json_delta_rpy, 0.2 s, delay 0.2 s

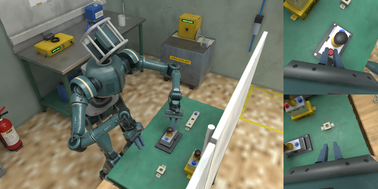R 504 -221 996, 50 1 -87, 2 -100 0, 18. L 538 46 924, 23 -45 -86, -89 -45 0, 16. Base. Camera 1034 -831 2007, -50 59 -63, 78 63 -3

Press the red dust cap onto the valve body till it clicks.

{"left": {"grip": 0.24}}
